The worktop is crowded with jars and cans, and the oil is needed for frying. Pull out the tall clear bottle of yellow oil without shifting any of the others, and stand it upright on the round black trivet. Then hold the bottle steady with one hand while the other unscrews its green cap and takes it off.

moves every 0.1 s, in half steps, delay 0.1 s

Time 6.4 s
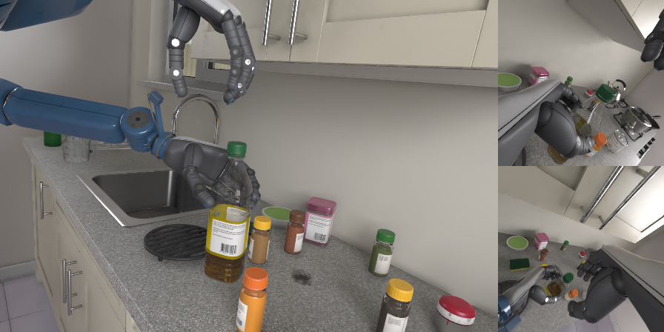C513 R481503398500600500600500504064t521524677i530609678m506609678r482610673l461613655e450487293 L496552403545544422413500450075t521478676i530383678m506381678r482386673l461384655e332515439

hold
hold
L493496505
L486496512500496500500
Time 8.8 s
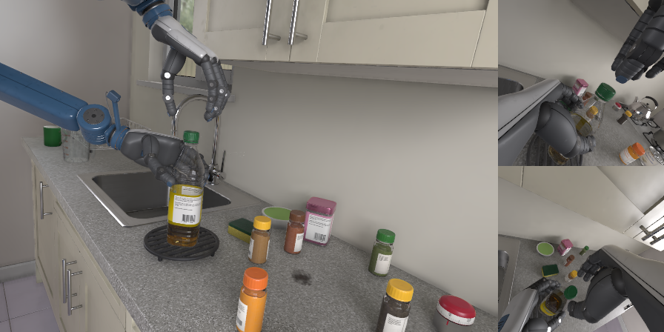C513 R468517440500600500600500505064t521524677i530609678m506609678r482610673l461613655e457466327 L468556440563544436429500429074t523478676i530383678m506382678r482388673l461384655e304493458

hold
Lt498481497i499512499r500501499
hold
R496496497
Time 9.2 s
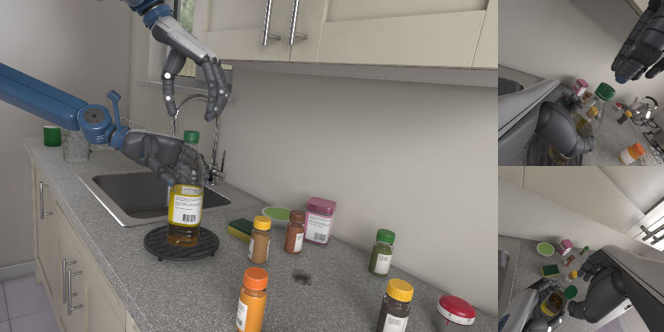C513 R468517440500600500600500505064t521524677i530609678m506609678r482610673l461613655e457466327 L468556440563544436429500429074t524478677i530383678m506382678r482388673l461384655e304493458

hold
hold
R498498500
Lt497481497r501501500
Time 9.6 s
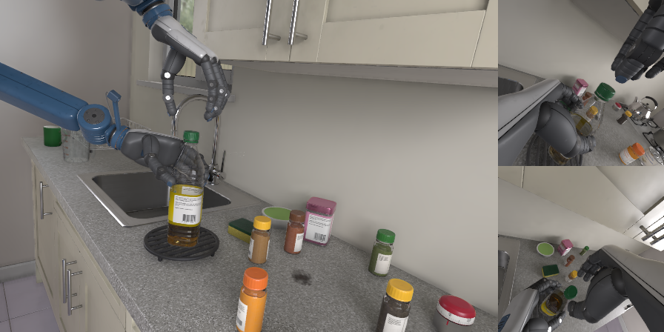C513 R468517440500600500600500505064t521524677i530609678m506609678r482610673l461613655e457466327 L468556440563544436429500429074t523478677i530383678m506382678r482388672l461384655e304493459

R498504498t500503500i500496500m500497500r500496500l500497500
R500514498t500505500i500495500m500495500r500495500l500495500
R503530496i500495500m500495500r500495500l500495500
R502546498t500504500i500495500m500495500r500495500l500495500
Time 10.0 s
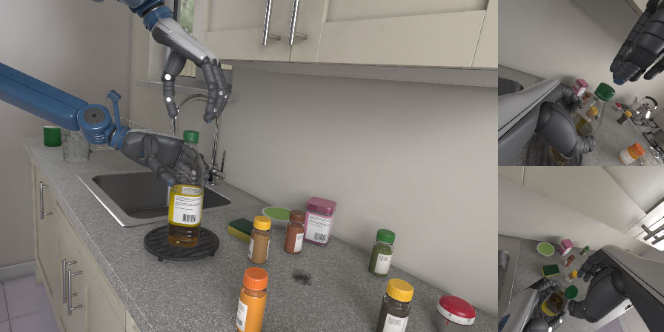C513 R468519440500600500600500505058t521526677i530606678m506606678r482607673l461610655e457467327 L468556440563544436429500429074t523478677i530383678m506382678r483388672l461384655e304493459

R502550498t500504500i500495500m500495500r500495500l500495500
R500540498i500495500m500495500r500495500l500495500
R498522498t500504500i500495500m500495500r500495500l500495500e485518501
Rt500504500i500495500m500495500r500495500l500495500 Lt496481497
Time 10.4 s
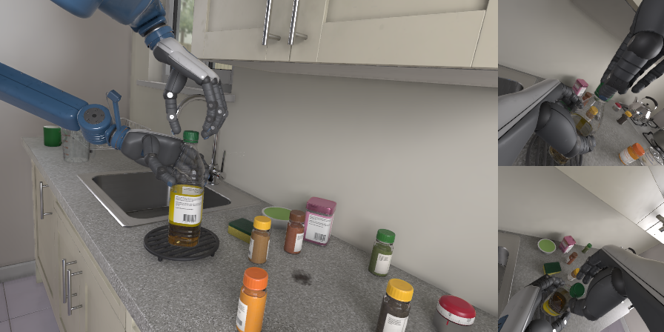C513 R469528441500600500600500505047t521531677i530600678m506600678r482600673l461603655e455471327 L468556440563544436429500429074t523478676i530383678m506382678r483388672l461384655e304493458

Rt500504500i500495500m500495500r500495500l500495500
Rt500504500i500495500m500495500r500495500l500495500
Rt500504500i500495500m500495500r500495500l500495500
Rt500505500i500495500m500495500r500495500l500495500
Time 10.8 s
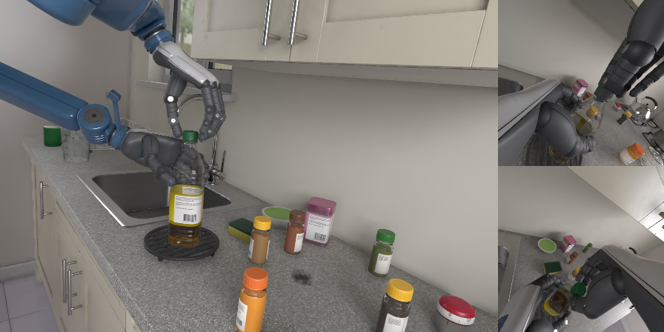C513 R469530440500600500600500505036t522536677i530593678m506593678r482594673l461597655e453472326 L468556440563544436429500429074t522478676i530383678m506382678r483388672l461384655e304493459

Rt500505500i500495500m500495500r500495500l500495500
Rt500499500i500495500m500499500r500495500l500495500
Rt500507498i500497499m500499499r500495500l500495500
Rt501520495i500492497m500496498
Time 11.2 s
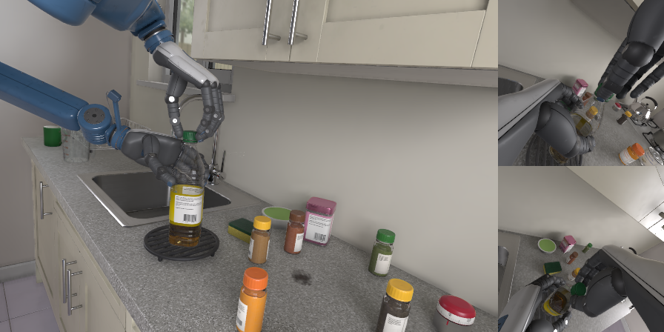C513 R469529440500600500600500505030t522537677i530589679m506589678r482588673l461591655e453472326 L468556440563544436429500429074t522478676i530383678m506382678r483388672l461384655e304493459

R496498497500494500500t503532490i499487495m500493497e496508497
R496498497500484500500t502525493i499488496e501510486
R498498498500462500500t501521494e503518464
R498496498500436500500e516512438
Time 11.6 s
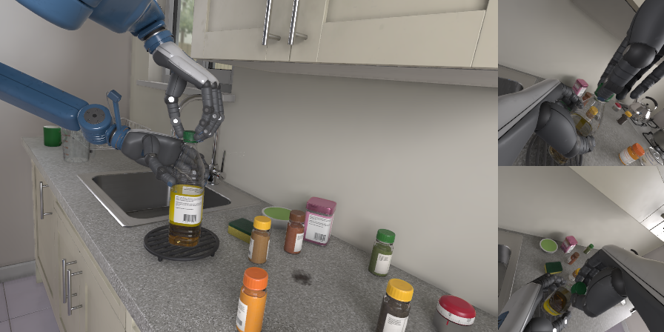C513 R469530441500600500600500510027t522541676i530589678m505590678r482584673l461587655e453473325 L468556440563544436429500429074t522478676i530383678m506382678r483388672l461384655e304493458

R498498498502420500500t499523493i500485495
R499498496502414500500t499527492i500484495m501492497
R499496496504412501500t500530490i499483494m501491497e548454428
R498498498504412503500
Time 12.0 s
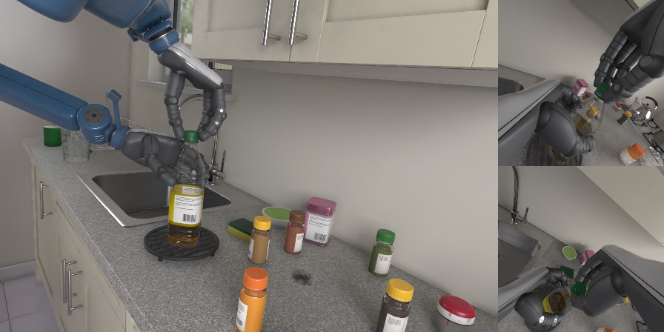C513 R469530440500600498581501558027t522541676i530589678m505589678r482584673l461587655e459472312 L468556440563544436429500429074t522478676i529383678m506381678r483388672l461384655e304494458

R498498498504418503500
R498498498504426503500
R498498498504430503500e532444484
R500498498504436503500
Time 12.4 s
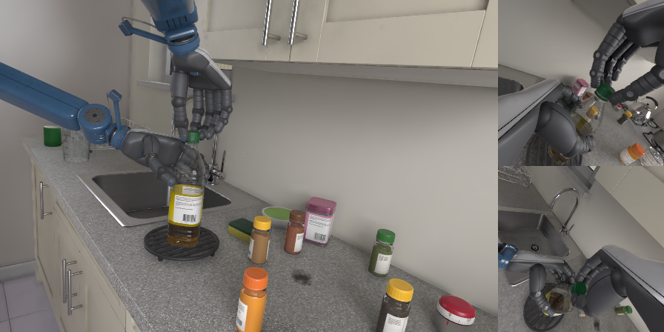C513 R469529440501600498535501594026t522542676i530589678m506590678r482584673l461587655e468461302 L468556440563544436429499429074t522478676i529383678m506381678r483388672l461384655e304493459

R500498498504442503500
R500498498504446503500
R500498498502456502500e497502516
R500496500502466502500e485528513 Lt495482497i500513499m501507499r500502500
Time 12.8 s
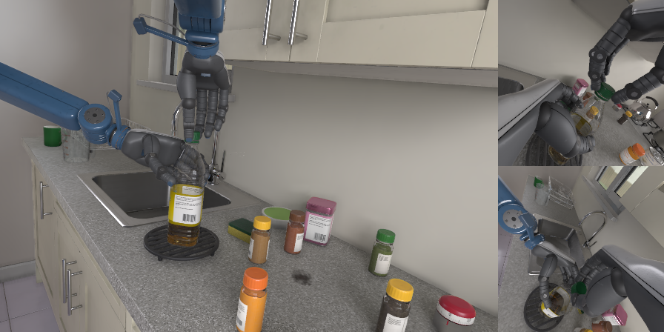C513 R469529440501600499491501600026t522542676i530589678m506590678r482584673l461587655e472452303 L468556440563544436429499429074t522477676i529382678m506381678r483387672l461384655e304493458

R498498500502480502500
R498498500
hold
hold
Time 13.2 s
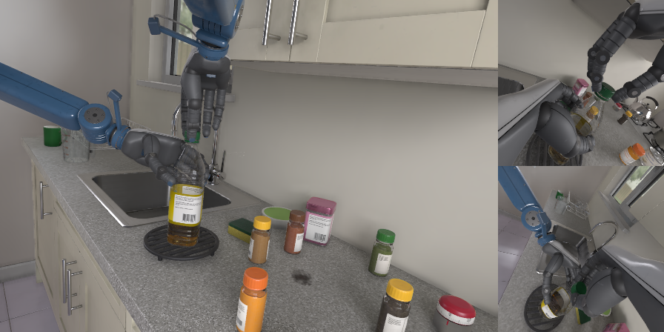C513 R469529440500600500475500597026t522542676i530589678m506590678r482584673l461587655e470455304 L468556441563544436429499429074t522477676i530382678m506381678r483387672l461384655e304493458

hold
Re505486507
Re513468509
Re515462509
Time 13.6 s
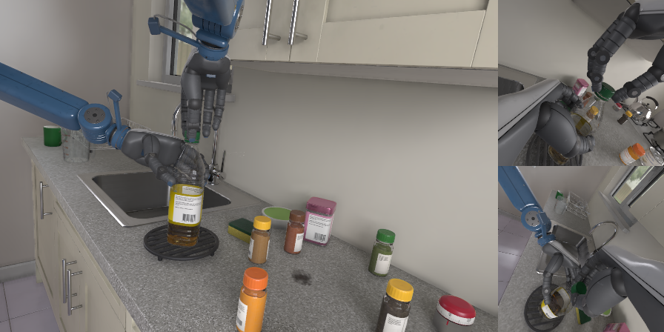C513 R469529440500600500475500597026t522542676i530589678m506590678r482584673l461587655e471454304 L468556441563544436429499429074t522477676i530382678m506381678r483387672l461384655e304493458

Rt501520494i500487496m500493497e511470508
R498498500502502500500t500506499i500496499m500498499
Rt500499500i500501500m500501500e495510503
R498498500500502500500r500501500l500501500
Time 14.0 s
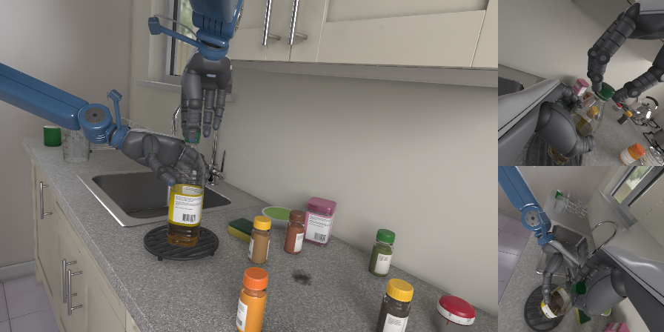C513 R469529440500600500476500597027t522541676i530589678m505590678r482584673l461587655e473448305 L468556441563544436429499429074t522477676i530382678m506381678r483387672l461384655e304494458

Ri499501500m500501500r500502500l500502500
Rt499501500i500501500m500502500
Rt499499500i500504500m500504500r500504500l500504500
Rt498495500i500508500m500508500r500509500l500509500
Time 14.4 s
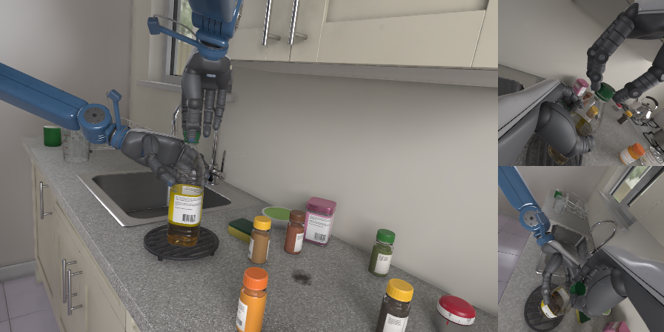C513 R469529440500600500477500597032t523538676i530591678m505591678r482586673l461589655e473449305 L468556440563544436429499429074t522477676i530382678m506381678r483387672l461384655e304493458

R496498499502502500500t498493500i500508500m500508500r500512500l500512500
R496498497502512500500t498493500r500511500l500511500e491524494
R496498497500526500500e483546484
R496500497500542500500t500501500e480552486
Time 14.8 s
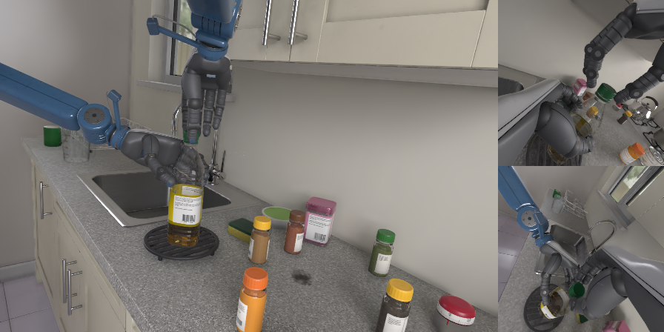C513 R469529440500600500480500598047t521531677i530599678m505600678r482598673l461601655e472450304 L468556440563544436429499429074t521478676i530383678m506381678r483387672l461384655e304493458

R496498497500554498500
R496498497500560498500
R496498499500566498500
R498498500500570498500t500501500
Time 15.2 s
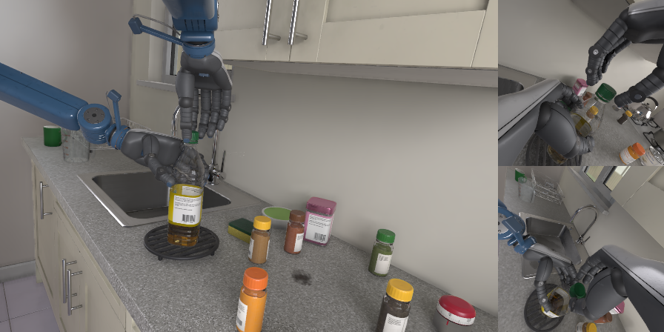C513 R469529440499600500515500599047t521532677i530600678m505600678r482601673l461604655e469459300 L468556440563544436429500429074t521478676i530383678m506381678r483387672l461384655e304493458

R498498502498576498500 Lt498482498m500506500
R498498500498582498500
R496496501498586498500
R496498499498586498500e451540576
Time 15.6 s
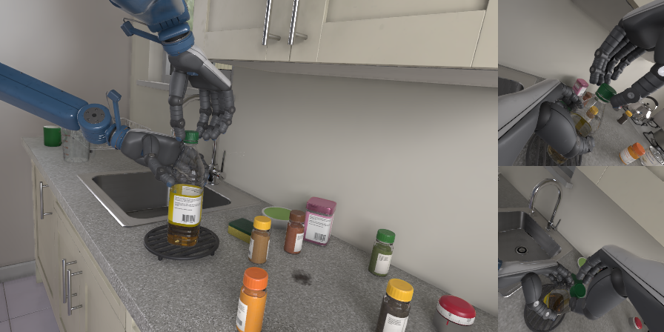C513 R469529440499600501565500576046t521533677i530600678m505601678r482601673l461604655e461471305 L468556440563544436429500429074t521478676i530383678m506381678r483387672l461384655e304493458

R496498501496586497500
R496498499496584497500
R496498499496566497500e458514580
R496498499496544497500e483492558
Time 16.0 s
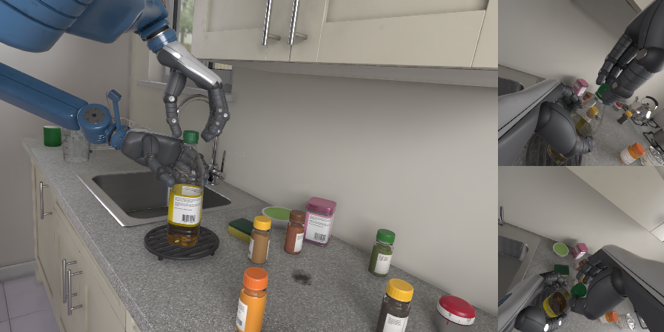C513 R469529440499600502597501524046t521533677i530600678m505601678r482601673l461604655e450480320 L468556440563544436429500429074t521478676i530383678m506382678r483387672l461384655e304493458

R498496498496522497500
Lt499481497i500511499r499502500
hold
hold
